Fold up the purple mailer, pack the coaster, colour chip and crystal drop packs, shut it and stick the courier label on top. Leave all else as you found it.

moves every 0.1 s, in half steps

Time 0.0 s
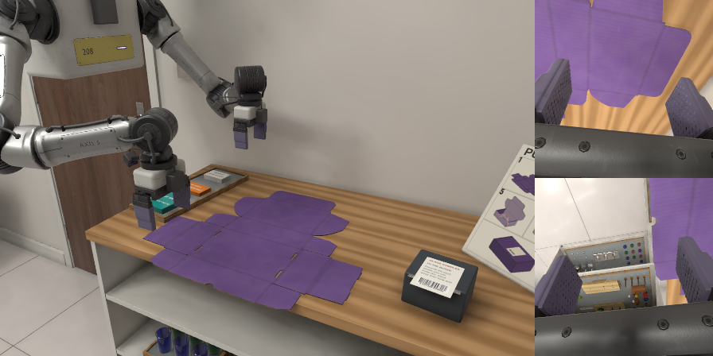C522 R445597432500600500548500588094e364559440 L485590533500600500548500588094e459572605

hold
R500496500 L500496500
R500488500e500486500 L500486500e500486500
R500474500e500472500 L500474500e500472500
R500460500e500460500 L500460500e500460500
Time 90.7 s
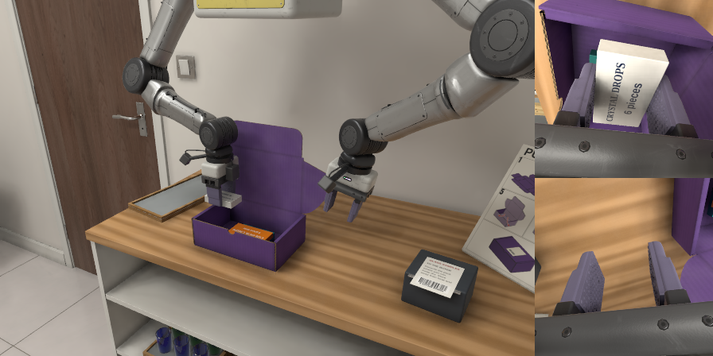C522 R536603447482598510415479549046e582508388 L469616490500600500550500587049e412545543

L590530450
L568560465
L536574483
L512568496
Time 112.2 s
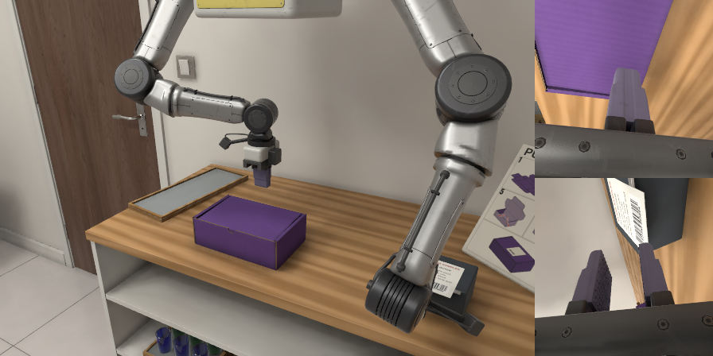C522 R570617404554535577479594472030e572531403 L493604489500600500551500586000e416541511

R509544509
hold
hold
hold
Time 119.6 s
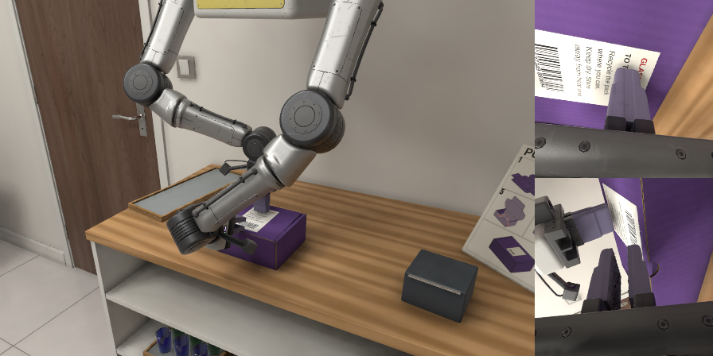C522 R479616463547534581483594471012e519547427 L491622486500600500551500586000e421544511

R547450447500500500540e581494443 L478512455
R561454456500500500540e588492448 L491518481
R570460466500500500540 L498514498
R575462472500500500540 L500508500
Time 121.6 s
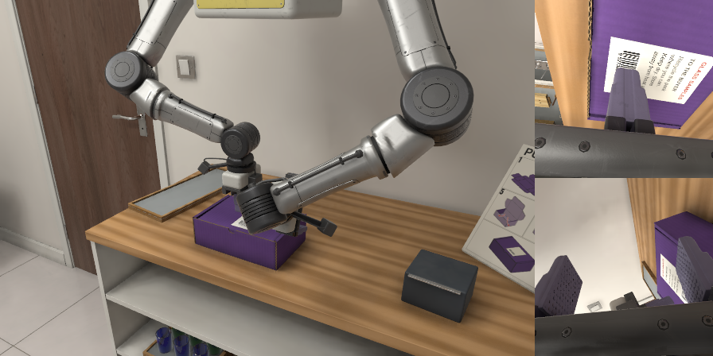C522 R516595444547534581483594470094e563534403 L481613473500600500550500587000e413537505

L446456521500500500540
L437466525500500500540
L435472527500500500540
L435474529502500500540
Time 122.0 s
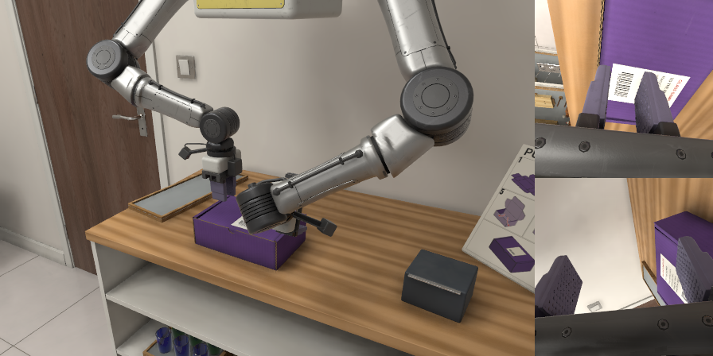C522 R516595444547534581483594470094e563535403 L468606479500600500550500587032e401531511

L433476527502500500540
L433476527500500500540
L435476527500500500540
L446480521500500502540
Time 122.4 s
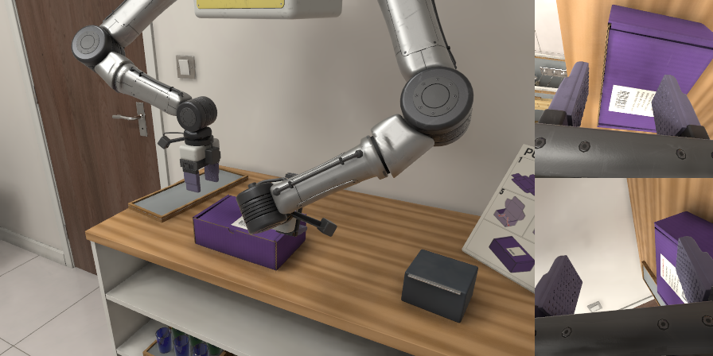C522 R516595444547534581483594470094e563535403 L454601484500600500550500587068e390523519

L463488513
L483494506500500500500
hold
hold
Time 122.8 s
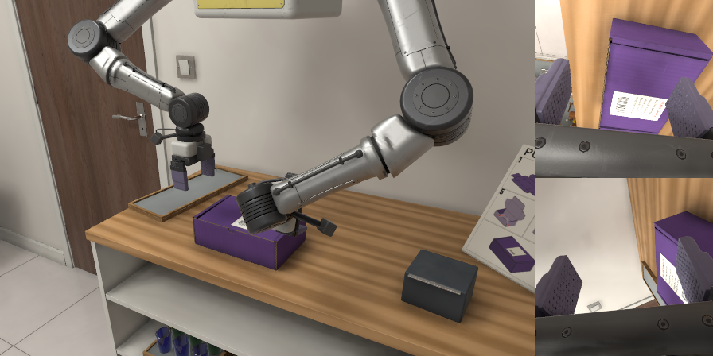C522 R516595444547534581483594470094e563535403 L451600486500600500550500586094e386520523

hold
hold
hold
hold
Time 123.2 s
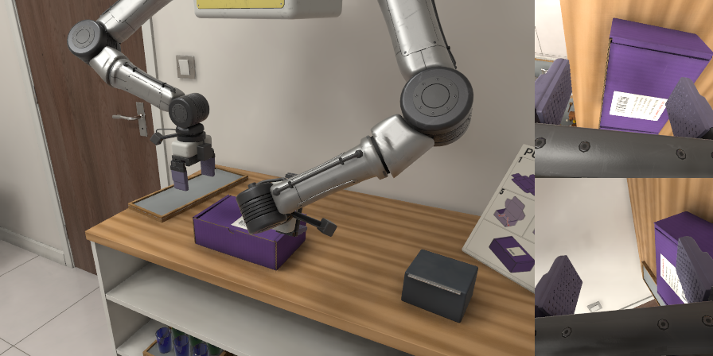C522 R516595444547534581483594470094e563535403 L451600485500600500550500586094e386520522

hold
hold
hold
hold
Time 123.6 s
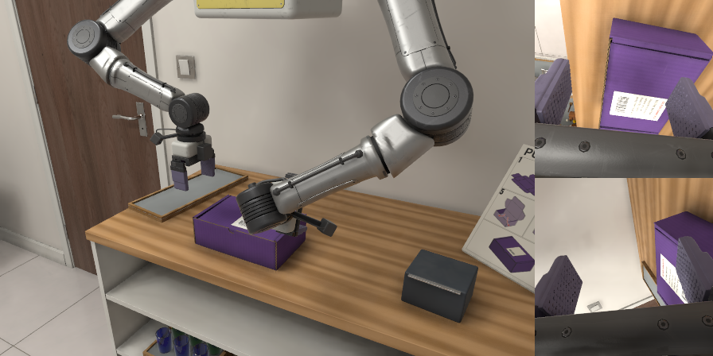C522 R516595444547534581483594470094e563535403 L451600485500600500550500586094e386520522

done
